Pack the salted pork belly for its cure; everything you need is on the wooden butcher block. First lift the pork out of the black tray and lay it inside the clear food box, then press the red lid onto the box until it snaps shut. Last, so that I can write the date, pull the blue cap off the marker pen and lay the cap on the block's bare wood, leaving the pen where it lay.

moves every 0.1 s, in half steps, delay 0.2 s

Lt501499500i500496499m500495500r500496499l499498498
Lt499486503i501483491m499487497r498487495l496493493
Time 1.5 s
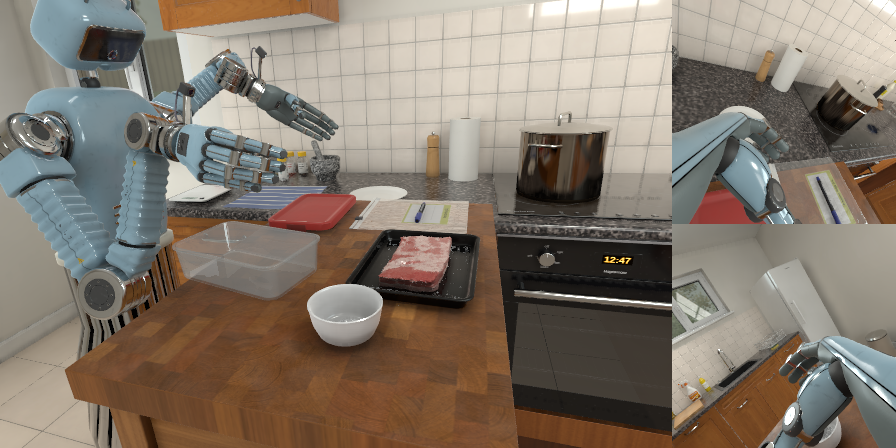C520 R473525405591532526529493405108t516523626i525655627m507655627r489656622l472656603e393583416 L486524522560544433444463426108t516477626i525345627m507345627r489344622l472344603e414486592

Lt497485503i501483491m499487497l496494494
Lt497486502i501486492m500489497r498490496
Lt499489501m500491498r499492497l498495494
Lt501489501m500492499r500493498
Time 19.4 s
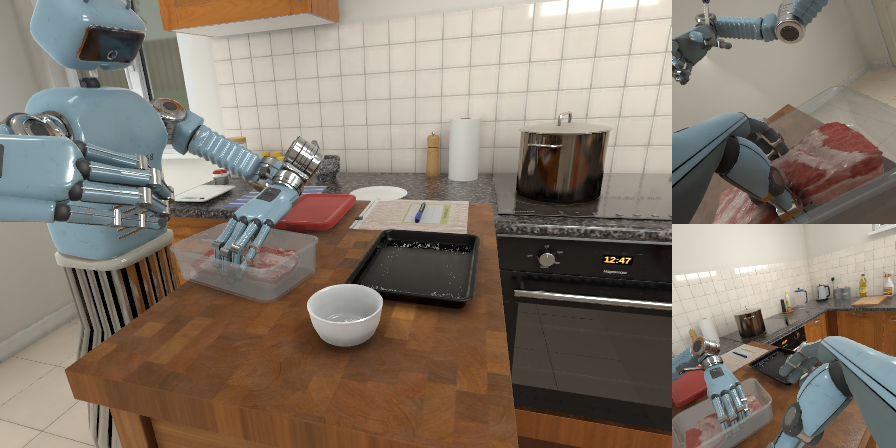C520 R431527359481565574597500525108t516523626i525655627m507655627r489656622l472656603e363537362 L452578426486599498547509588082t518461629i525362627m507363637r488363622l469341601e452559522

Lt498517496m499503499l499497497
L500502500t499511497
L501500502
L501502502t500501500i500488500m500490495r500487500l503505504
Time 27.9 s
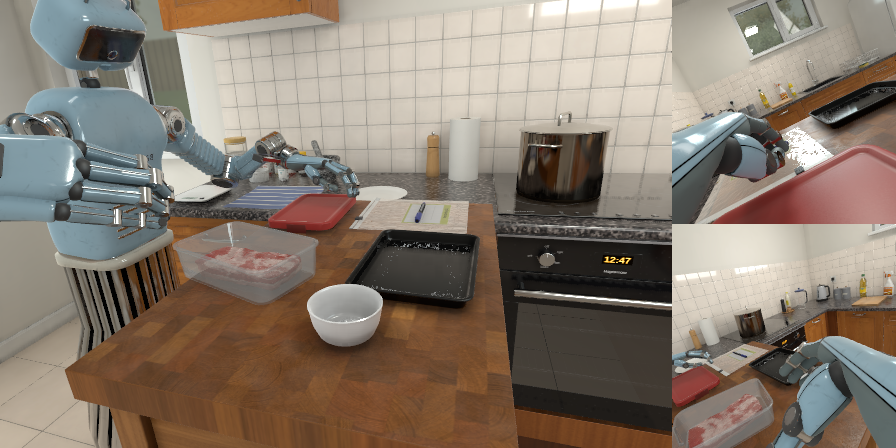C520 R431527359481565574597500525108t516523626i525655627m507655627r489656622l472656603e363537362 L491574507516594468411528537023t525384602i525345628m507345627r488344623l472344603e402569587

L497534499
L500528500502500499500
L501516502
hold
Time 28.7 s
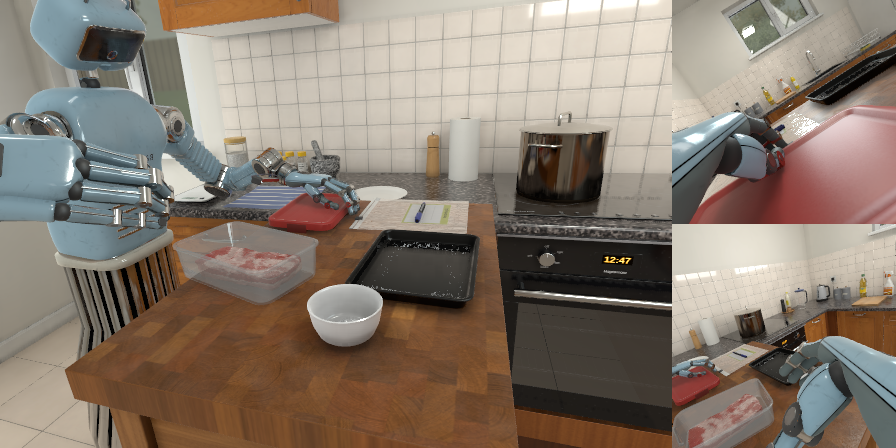C520 R431527359481565574597500525108t516523626i525655627m507655627r489656622l472656603e363537362 L491583507520595476412528538023t524384602i525345628m507345627r488344623l472344603e398573585

Lt500501500i501516504m500520503r500518505
Lt500502499i500515503m500519501r500516503
Lt501502499i500512501m500517500r500511500
Lt501501500i500508499m500519499r500507498
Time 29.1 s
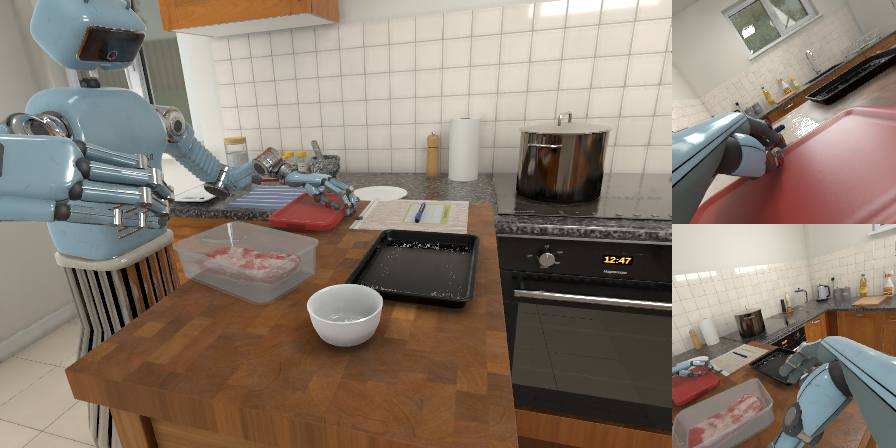C520 R431527359481565574597500525108t516523626i525655627m507655627r489656622l472656603e363537362 L491583507521595476412529538004t524384602i526361631m507364629r489363627l472344603e398573585

Lt501499500i500507499m500519499r500506498
Lt501496499i499508499m500519498r500506497
L498506501t500494497i499509499m499519498r500506498
Lt500493495i499510499r500506497
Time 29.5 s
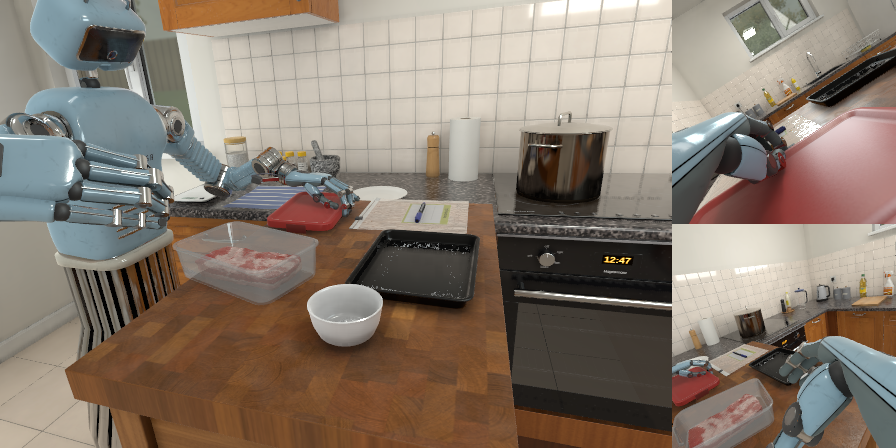C520 R431527359481565574597500525108t516523626i525655627m507655627r489656622l472656603e363537362 L491582507521595476412529538000t525385604i525367630m507371630r489372624l472344603e398573585

Lt499494493r500507497
Lt498496493r500508497
hold
hold
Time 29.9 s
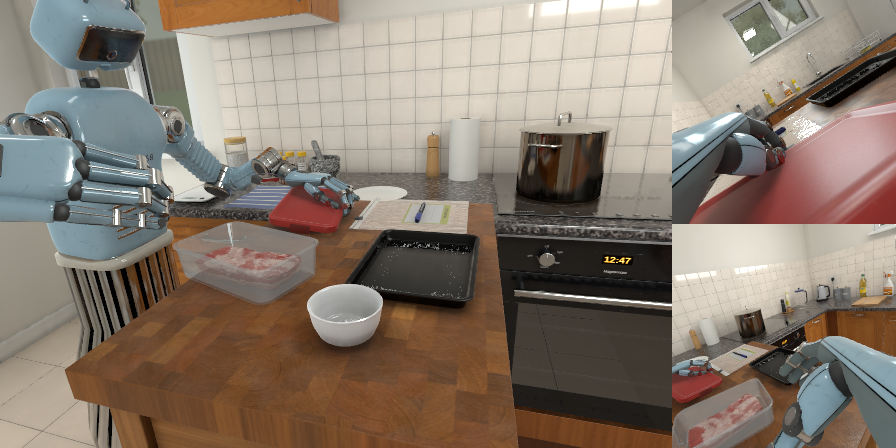C520 R431527359481565574597500525108t516523626i525655627m507655627r489656622l472656603e363537362 L491582507522595476412530538000t524384604i524366630m506372630r488374622l472344603e398573585

Lt501495494r501502501
L499504503r501504502
L499494503r502505503
L501478502t500494493r501507502
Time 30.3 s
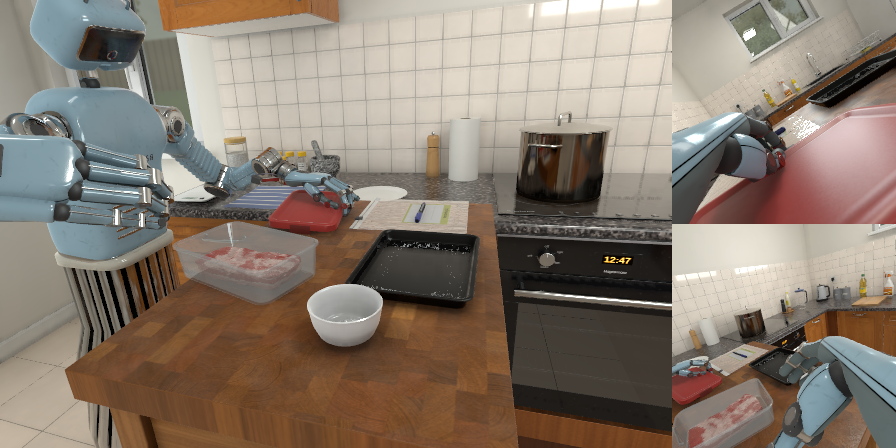C520 R431527359481565574597500525108t516523626i525655627m507655627r489656622l472656603e363537362 L491582507521595476412530538000t525385604i524367629m506372630r489374623l472344603e398573585

L506452500t499494493r501507500
L510434499500500500500r500507498
L509420495498498494500
L507412489494498489500
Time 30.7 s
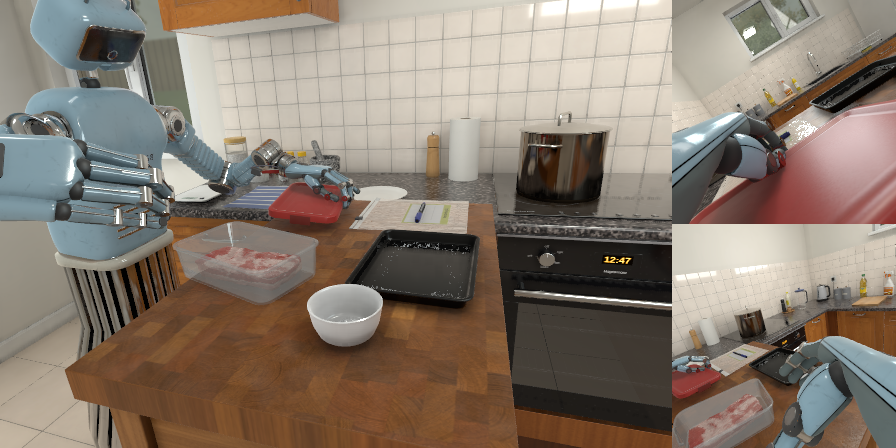C520 R431527359481565574597500525108t516523626i525655627m507655627r489656622l472656603e363537362 L492573507521595476412529537000t525385604i524367630m506374630r489376624l472345603e404569586

L504420486494498487500
L501438485494498487500
L501466489
hold
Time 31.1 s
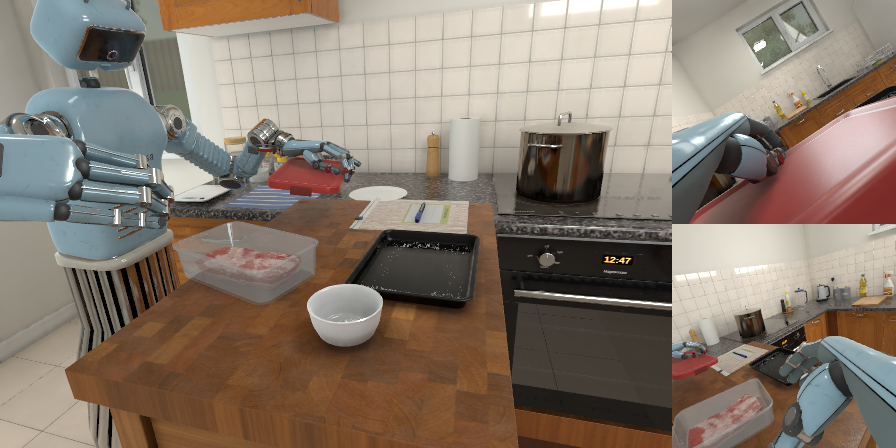C520 R431527359481565574597500525108t516523626i525655627m507655627r489656622l472656603e363537362 L493558505528592473414537535000t525384603i524368630m506375630r489377623l472344603e410567585

hold
hold
L494498487499510498500t501496496r500495499
L490498472499520498500t501497496r499492498
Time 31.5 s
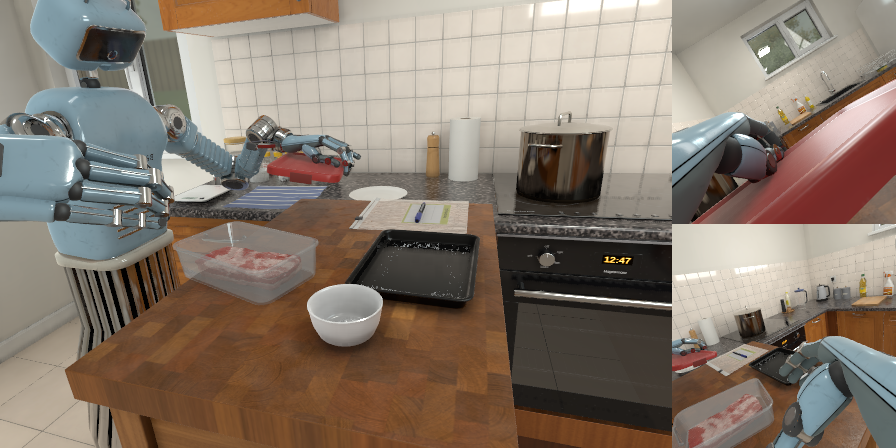C520 R431527359481565574597500525108t516523626i525655627m507655627r489656622l472656603e363537362 L494555503530591472414539534000t524383601i524369629m506378630r489380623l472344603e412567584

L486500458499526498500t501497495r499489498
L483498451497532499500r500497500
L480498448497536499500t500497495i501506500r500503501
L480498446497536497500t500496494
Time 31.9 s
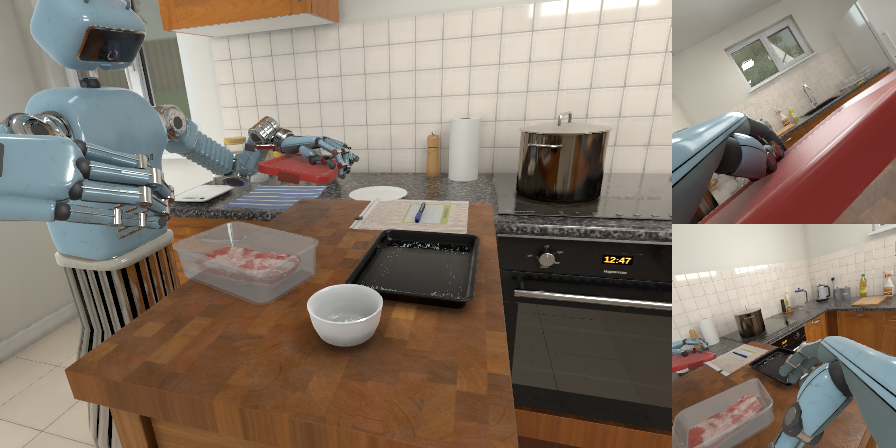C520 R431527359481565574597500525108t516523626i525655627m507655627r489656622l472656603e363537362 L491555495526591466423540550000t525383601i524371629m506379630r488370621l472344603e414564586

L478500442497536497500
L478500442497538499500
L479500444497538499500
L478500446497536497500
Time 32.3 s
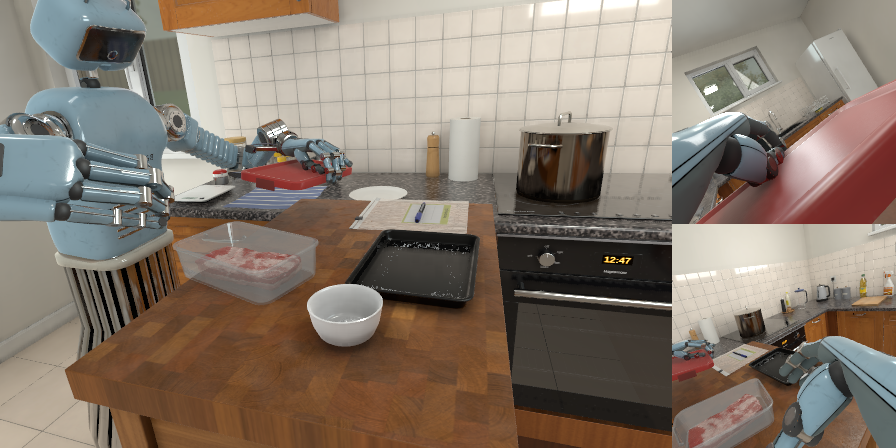C520 R431527359481565574597500525108t516523626i525655627m507655627r489656622l472656603e363537362 L486555482517590459441542569000t525385601i524369629m506377630r488375622l472344603e420558587

L477500444497536497500
L477500444497536499500
L477502444497536499500
L474502443497538499500
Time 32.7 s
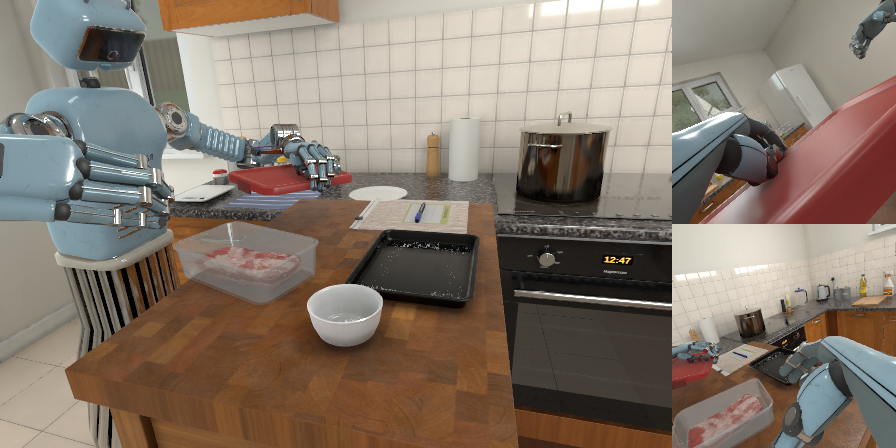C520 R431527359481565574597500525108t516523626i525655627m507655627r489656622l472656603e363537362 L481556471508589455460544580000t525384600i524370629m506378630r488375622l472344603e427553585

L473502444497538499500
L473502444497536497500
L473502444497536497500
L471504444499536498500
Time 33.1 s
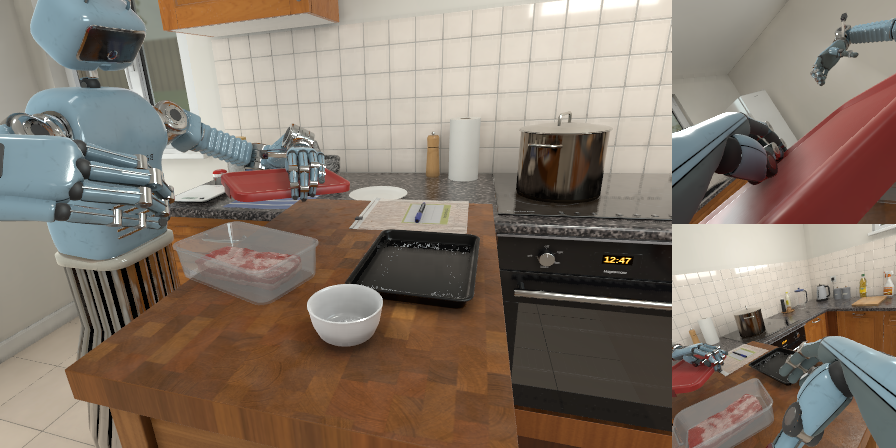C520 R431527359481565574597500525108t516523626i525655627m507655627r489656622l472656603e363537362 L474557457495588453488546588000t525384600i524371629m506379630r488375622l472344603e437558571

L471504444499536498500
L471504444497536499500
L469506447497536497500
L469506447499536496500
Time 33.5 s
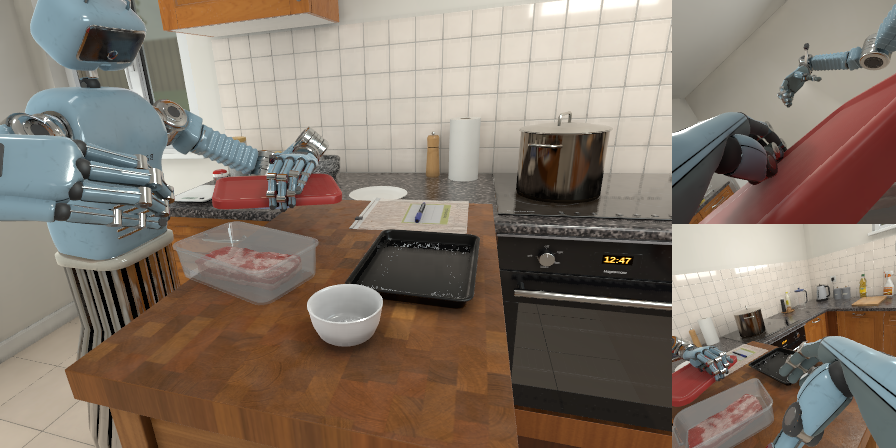C520 R431527359481565574597500525108t516523626i525655627m507655627r489656622l472656603e363537362 L467558444483588455514548587000t525384600i524371629m506379630r488375622l472344603e445561555

L469506445499536498500
L468506443499534498500
L467508446499534496500
L465506446499536496500
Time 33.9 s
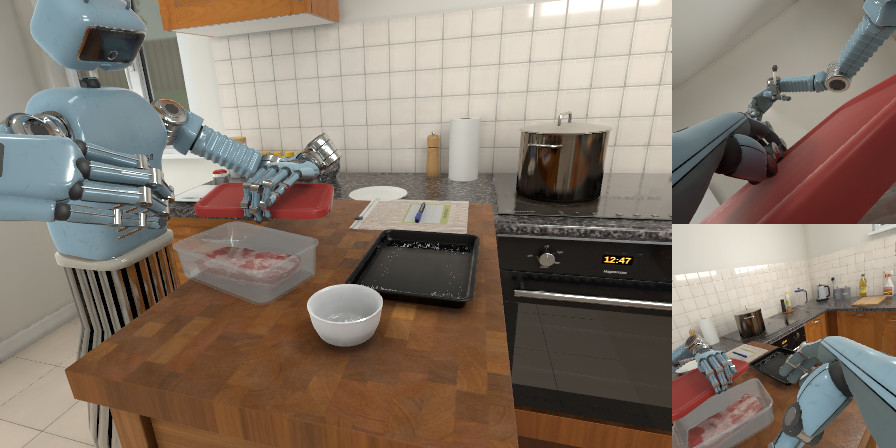C520 R431527359481565574597500525108t516523626i525655627m507655627r489656622l472656603e363537362 L460559432473587460538548579000t525384600i524371629m506379630r488375622l472344603e451560537

L465508446499536498500
L465508446499534498500
L466508448499534496500
L467508452499532496500
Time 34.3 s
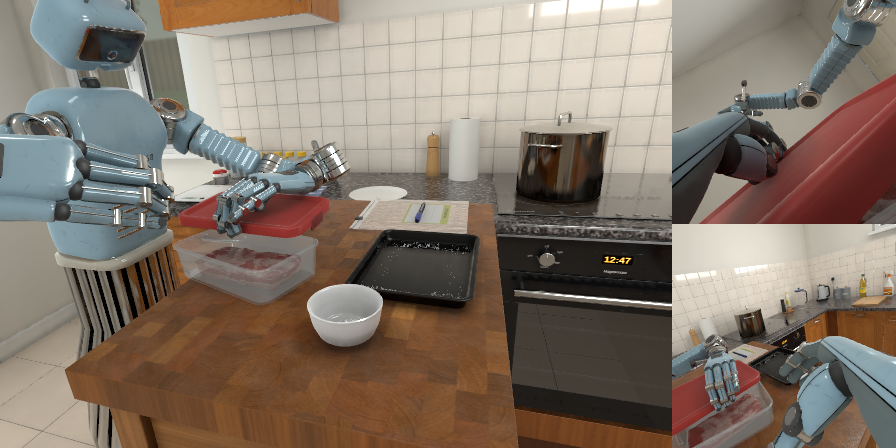C520 R431527359481565574597500525108t516523626i525655627m507655627r489656622l472656603e363537362 L452561421464587467559549565000t525384600i524371629m506379630r488375622l472344603e453556516

L474506460499524498500
L482504472499516498500
L490500489499508498500
L497498499
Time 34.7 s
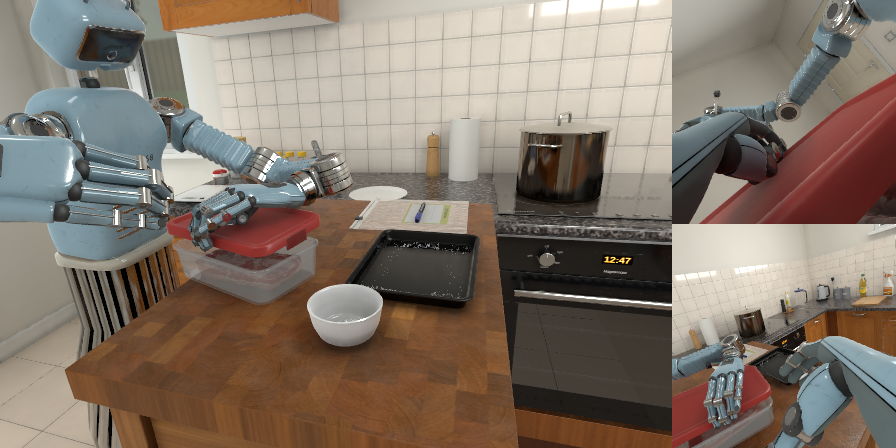C520 R431528359481565574597500525108t516523626i525655627m507655627r489656622l472656603e363537362 L446563412460588473571548552000t525384600i524371629m506379630r488375622l472344603e452550501

hold
hold
hold
L500498500502500499500
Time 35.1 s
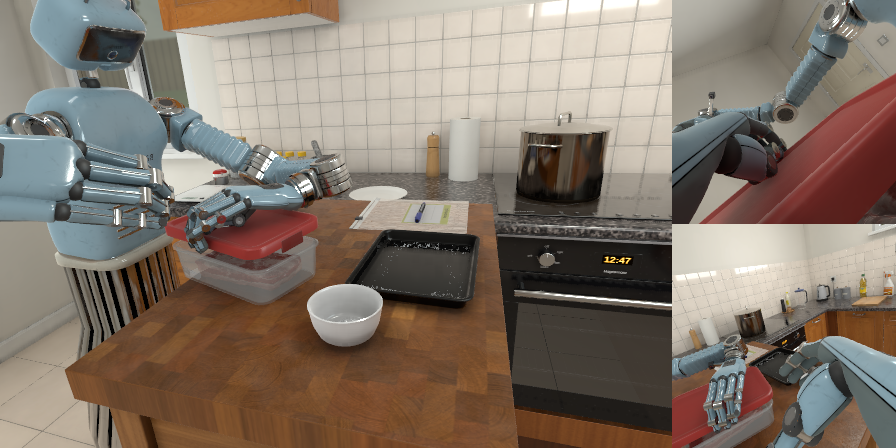C520 R431527359481565574597500525108t516523626i525655627m507655627r489656622l472656603e363537362 L445563412460588474572548550000t525384600i524371629m506379630r488375622l472344603e451548498

L499504503499500496500
L493514504495498491500
L494520506493498492500
L497520505
L499516503
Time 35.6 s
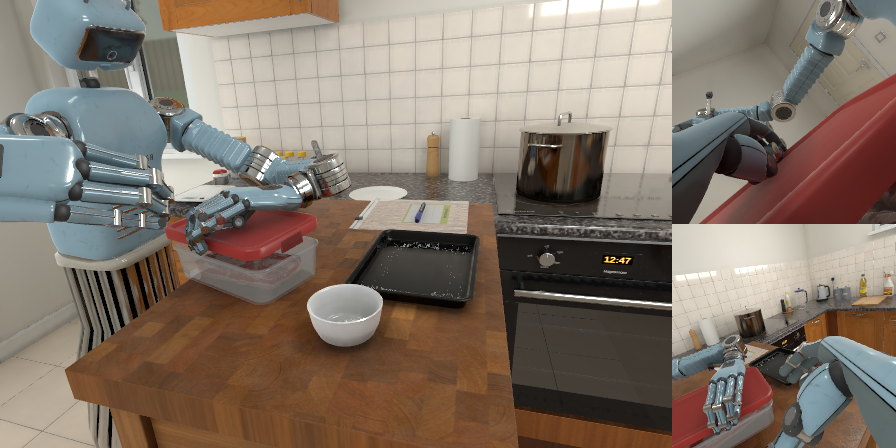C520 R431527359481564574597500525108t516523626i525655627m507655627r489656622l472656603e363537362 L445564412463589473573546550000t525384600i524371629m506379630r488375622l472344603e451550500

L500512500e501498502
L502508499503500501500
L508504497
L507504496503500501500
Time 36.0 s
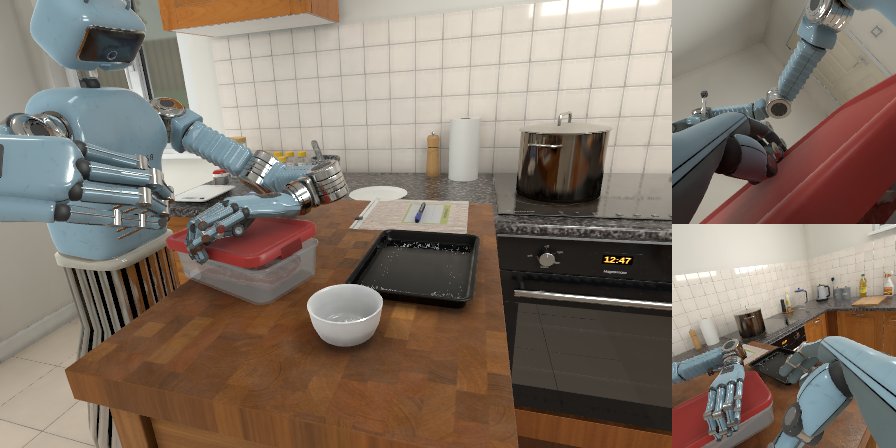C520 R431527359481565574597500525108t516523626i525655627m507655627r489656622l472656603e363537362 L445568412464589471574546549000t525384600i524371629m506379630r488375622l472344603e451552501

L504508499503500501500
L503508503503500503500
L502506506504500505500
L501502504501500504500
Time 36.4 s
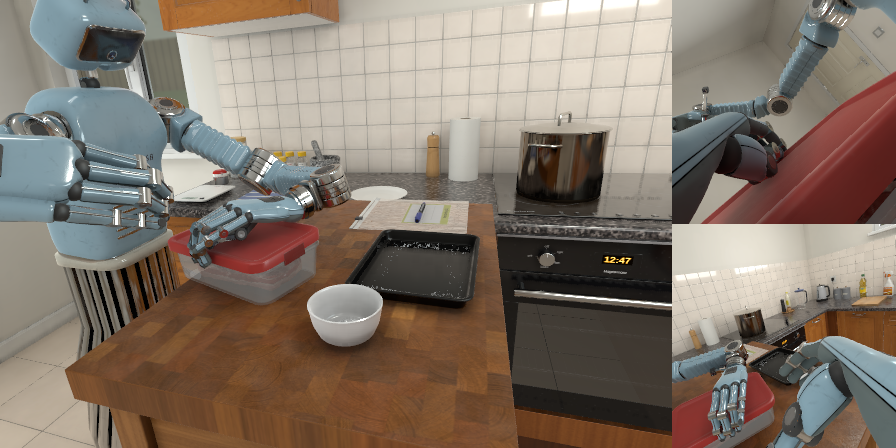C520 R431527359481565574597500525108t516523626i525655627m507655627r489656622l472656603e363537362 L446570412463589472573546550000t525384600i524371629m506379630r488375622l472344603e451550499

L502502506499500503500
hold
L501500504497500503500
hold
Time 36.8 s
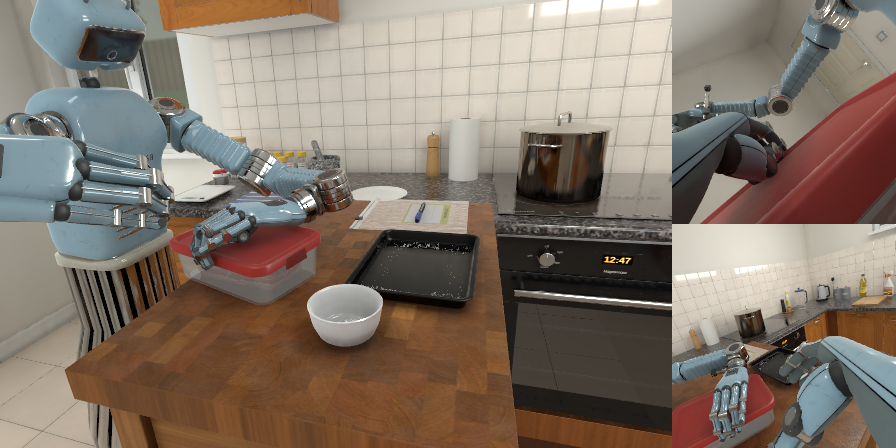C520 R431527359481565574597500525108t516523626i525655627m507655627r489656622l472656603e363537362 L446571413460588473572548550000t525384600i524371629m506379630r488375622l472344603e450551499

hold
hold
Lt499500500i500488500m500482500r500485499
Li499486498m499481500r500483498
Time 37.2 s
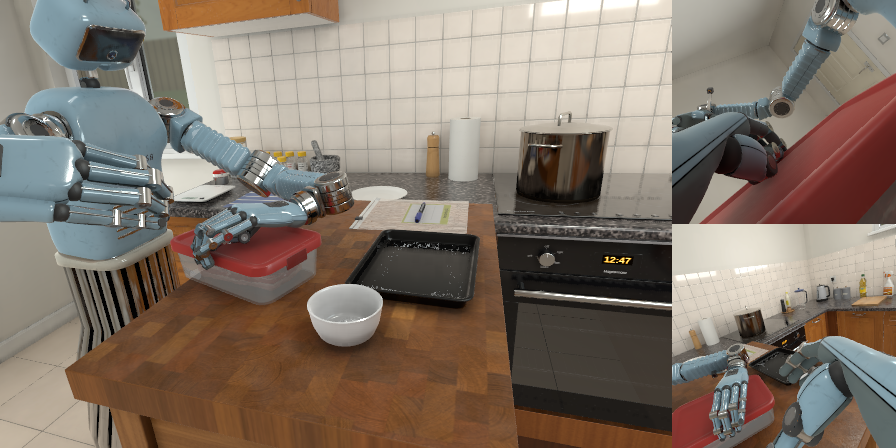C520 R431527359481565574597500525108t516523626i525655627m507655627r489656622l472656603e363537362 L446571413459587472571550550000t525384600i524371629m506379630r488375622l472344603e450551499

Li497482496m499481499r500485499
L498500501t500500501i499488498m500480497r500491500
Lt501500500i501494500m501483497r500493501
Li502496501r500493501
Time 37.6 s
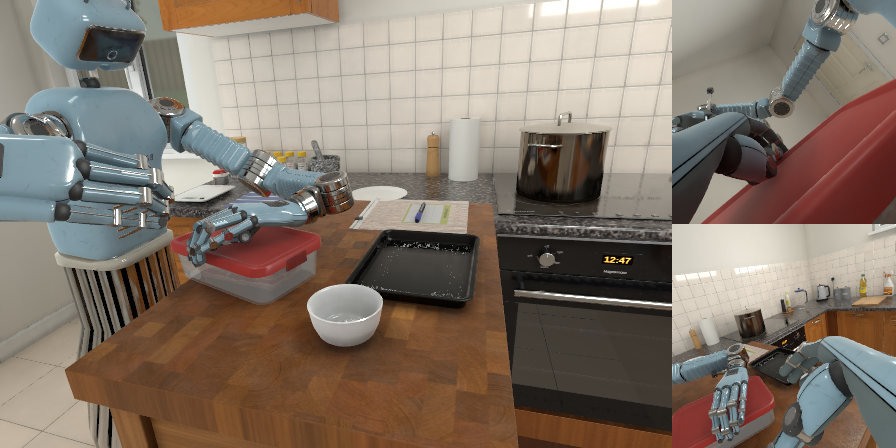C520 R431527359481565574597500525108t516523626i525655627m507655627r489656622l472656603e363537362 L446571413459587472571550550013t524384600i522352626m505355629r488356622l472344603e450551499

Li502495501r500493500
Li501495500r500493500
hold
Lm500501500
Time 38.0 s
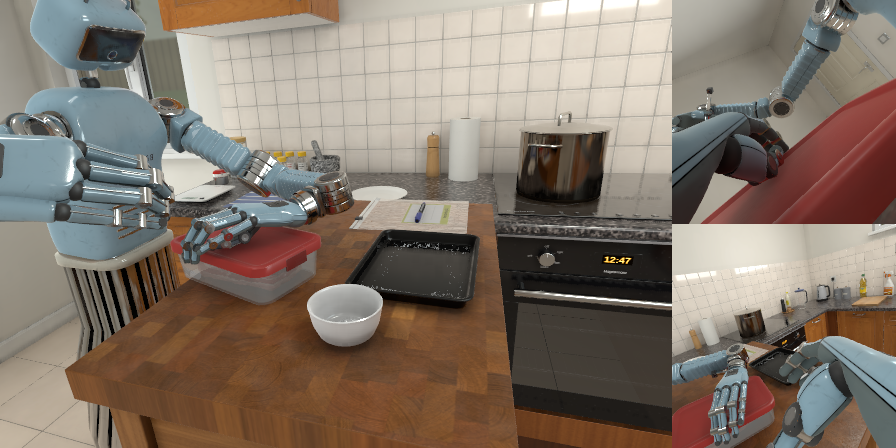C520 R431527359481565574597500525108t516523626i525655627m507655627r489656622l472656603e363537362 L446571413459587472571550550021t525383599i525346628m506344627r488348622l472344603e450551499

hold
Lt499501501
L501498502
L505482509502496499500
L511466520507492496500
L520466540514488491500
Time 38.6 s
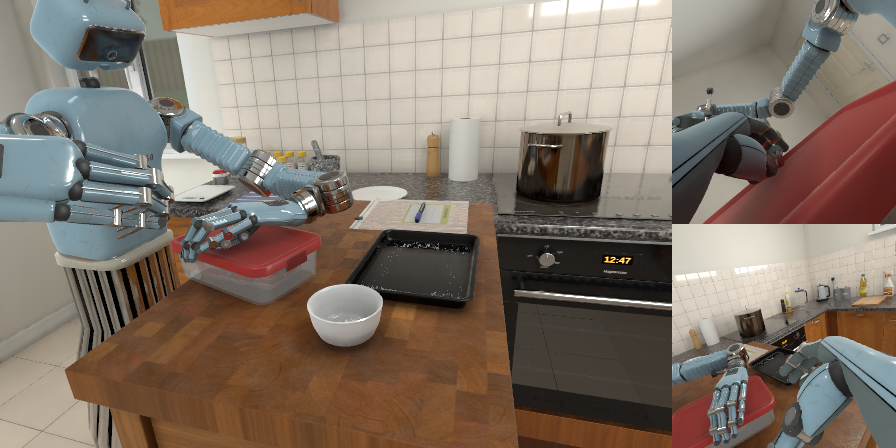C520 R431528359481564574597500525108t516523626i525655627m507655627r489656622l472656603e363537362 L447569413459587472571549551022t524384599i525345627m506345627r488344622l472344603e451551500

L527476556522484490500
L534482562526480489500
L534482564525478487500e524476578
L534482562523480488500e521470573
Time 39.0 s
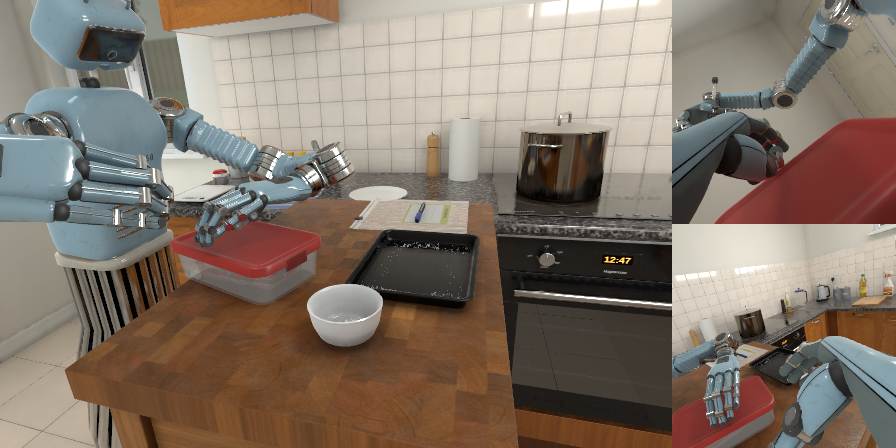C520 R431527359481564574597500525108t516523626i525655627m507655627r489656622l472656603e363537362 L453564424469593482567535566022t524384599i525345627m506345627r488344622l472344603e456550515

L532484557522482490500
L525496544518484492500
L517508532513490494500
L508520518508496497500
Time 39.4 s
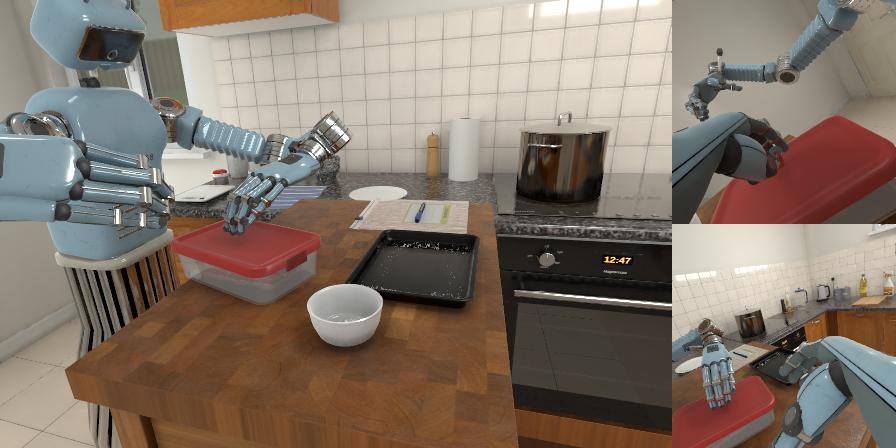C520 R431527359481564574597500525108t516523626i525655627m507655627r489656622l472656603e363537362 L460561437480598494558517579022t524384600i525345627m506345627r488344622l472344603e459544528

L502524506
L500524500500500500500
L500526500m500500501
L500532500m500500502
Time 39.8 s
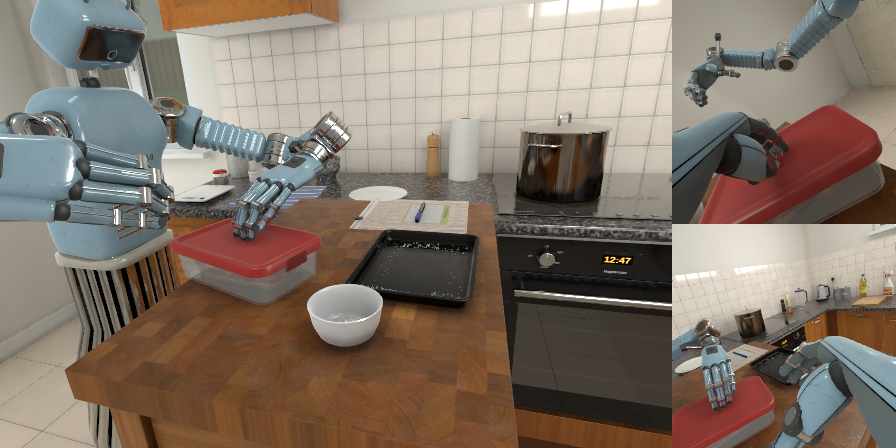C520 R431527359481565574597500525108t516523626i525655627m507655627r489656622l472656603e363537362 L461565439481598496557514581022t524384600i525345627m506345626r488344622l472344603e459545530

L497536499m499502505
Lm498506507
Lm497507508
Lm495507508
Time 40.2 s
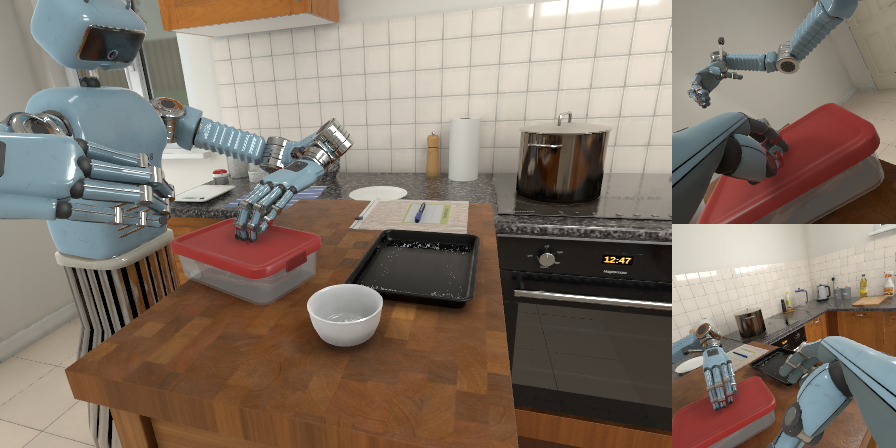C520 R431527360481565574597500525108t516523626i525655627m507655627r489656622l472656603e363537362 L462567440479597491556519581024t524384600i525345627m508342625r488344622l472344603e458548532

L496530495m495508507
Lm495508507
Lm495509506
L498534494m496509505
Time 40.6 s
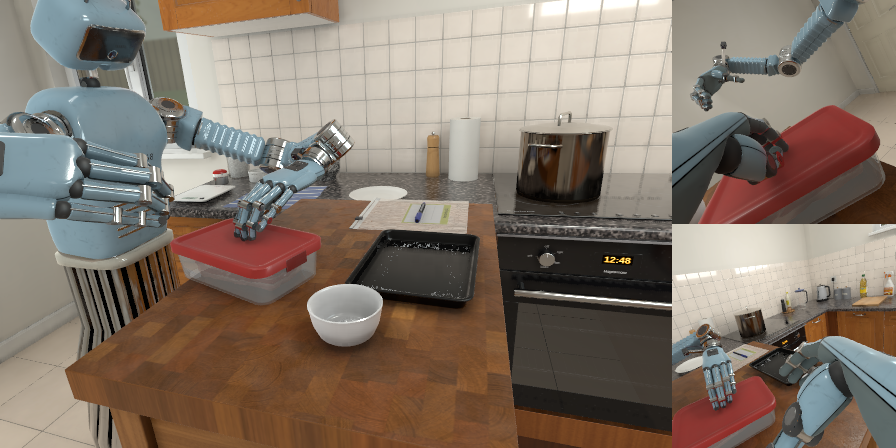C520 R431527360481565574597500525108t516523626i525655627m507655627r489656622l472656603e362537362 L461566440478597490556521580023t524384600i525345627m506344628r488344622l472344603e457548531

L498538494m497508503
L501542496m498506502
Lm499505502
Lm499504504
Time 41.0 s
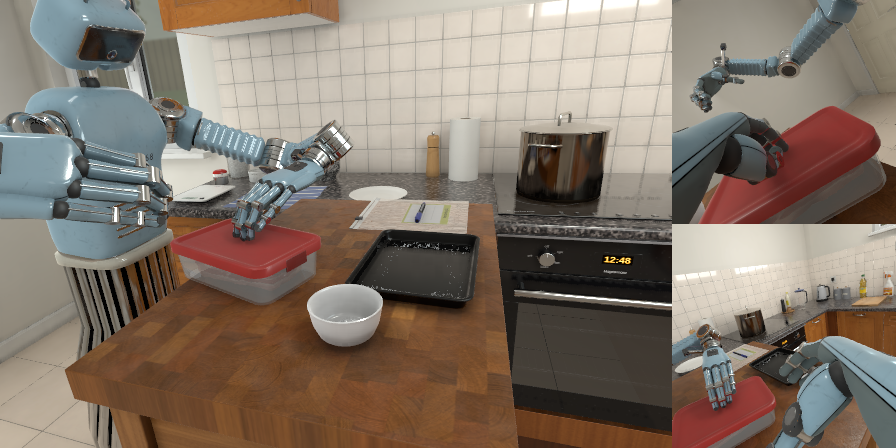C520 R431527360481565574597500525108t516523626i525655627m507655627r489656622l472656603e362537362 L461567439478597489557522579022t524384600i525345627m506345626r488344622l472344603e457549531

Lm499505506
Lm498507508
hold
Lm496507508
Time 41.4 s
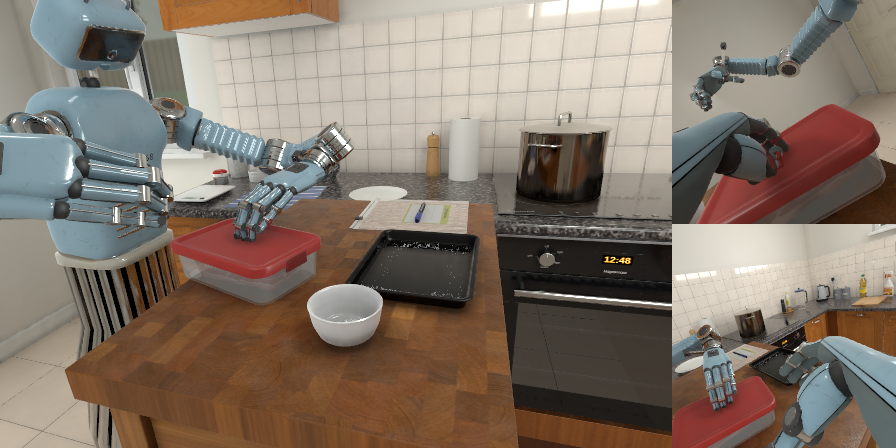C520 R431527360481565574597500525108t516523626i525655627m507655627r489656622l472656603e363537362 L461567439478597489556522580023t524384600i525345627m507344625r488344622l472344603e457549531

L497532497m496503503
L497512497m498502501
L499486496
L506452504515494501500m499502502
L516424516510486509500e514456516
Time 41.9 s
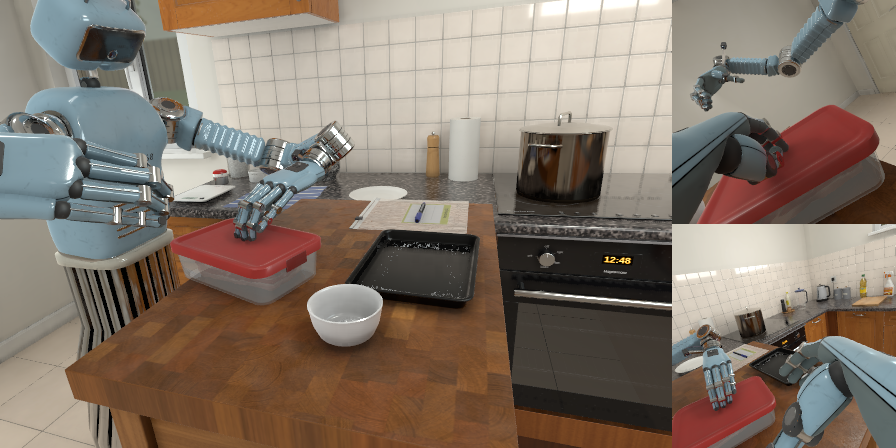C520 R431527360481565574597500525108t516523626i525655627m507655627r489656622l472656603e363537362 L461566440478597490556520580023t524384600i525345627m506344626r488344622l472344603e457548531

L532428533504478518500e510466530
L546448543502474525500e502482537
L556468546501474527500
L558482546500474525500
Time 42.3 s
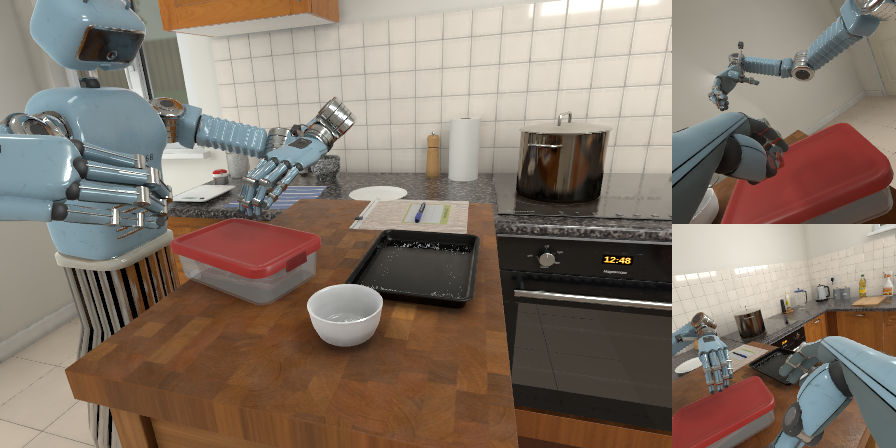C520 R431527359481565574597500525108t516523626i525655627m507655627r489656622l472656603e363537362 L466552444470595493544520587022t524384600i525345627m505345628r488344622l472344603e460541536

L558488546500474525500
L560490547501474527500
L560492545503474527500
L560490545502474525500
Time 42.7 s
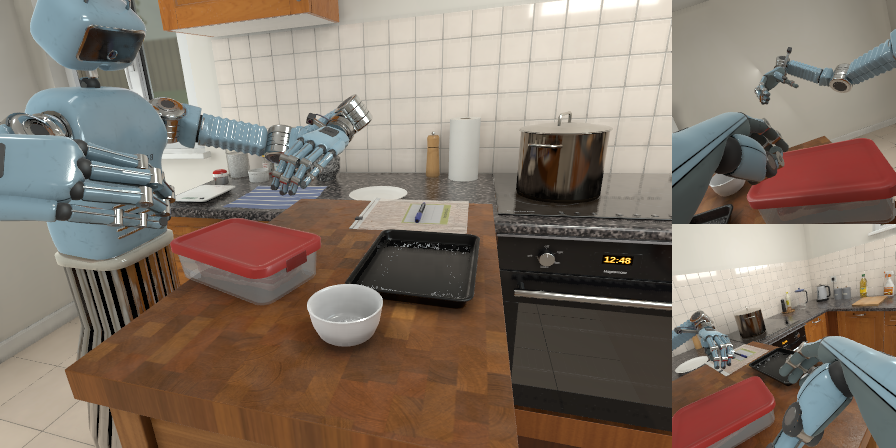C520 R431527359481565574597500525108t516523626i525655627m507655627r489656622l472656603e363537362 L478547454453587486521527594022t524384600i525345627m505346628r488344622l472344603e459541543

L560492547501472523500
L562494551501470521500
L560498554502468518500e493490536
L562498553503466514500
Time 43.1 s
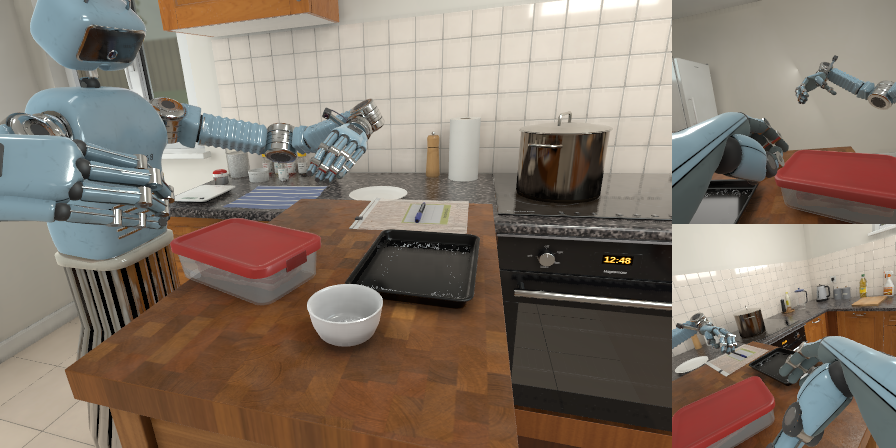C520 R431527359481565574597500525108t516523626i525655627m507655627r489656622l472656603e363537362 L490545463443579477499528596022t524384600i525345627m505346628r488344622l472344603e458540547

L562500553504466511500
L560506554504464507500
L560508552507464502500
L555510551508464499500
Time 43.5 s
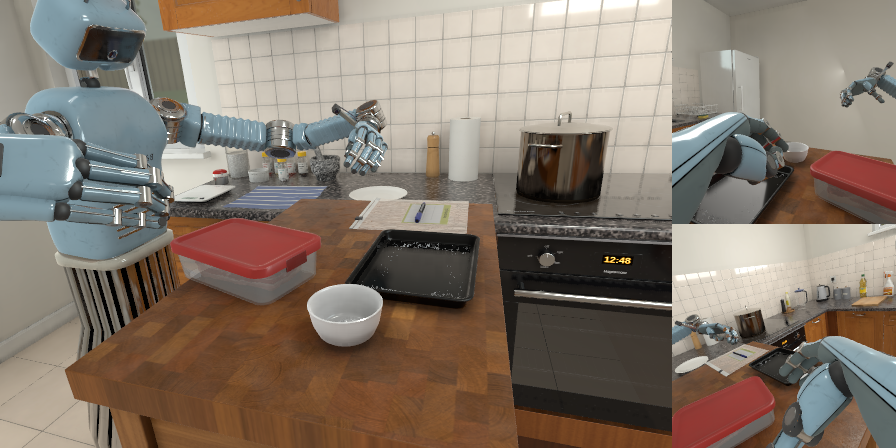C520 R431527359481565574597500525108t516523626i525655627m507655627r489656622l472656603e363537362 L503544474441572463472524593022t524384600i525345627m505346628r488344622l472344603e456538554

L554512547509464495500
L551514544510466492500
L548516543511466490500
L546518542513466487500e480488541
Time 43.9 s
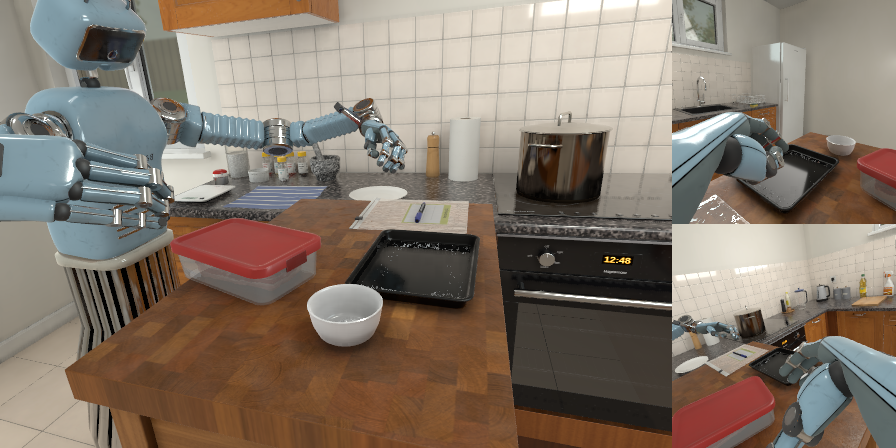C520 R431527359481565574597500525108t516523626i525655627m507655627r489656622l472656603e363537362 L518547485455575451444519581022t524384600i525345627m505346628r488344622l472344603e452537565

L543518540513466487500
L543518540513468487500
L543520538513468487500
L542526537513466487500
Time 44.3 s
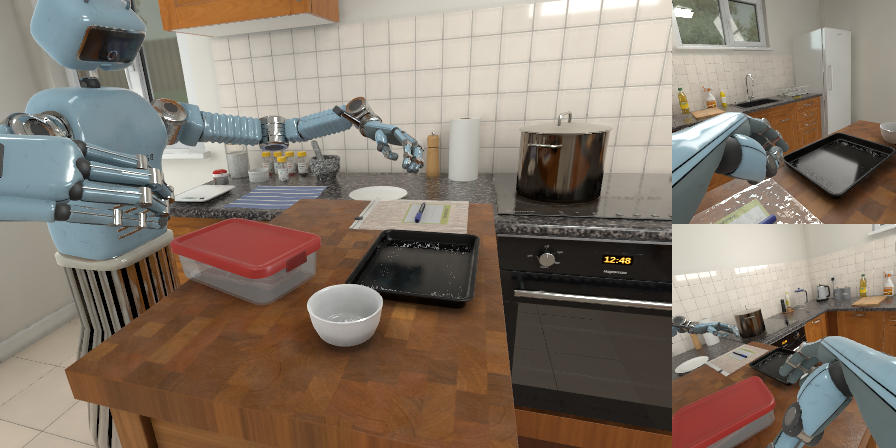C520 R431527359481565574597500525108t516523626i525655627m507655627r489656622l472656603e363537362 L530552494475583450427518566022t524384600i525345627m505346628r488344622l472344603e448535572

L539532535513466487500
L537538536513468487500
L534544533511468488500
L529546528511470488500
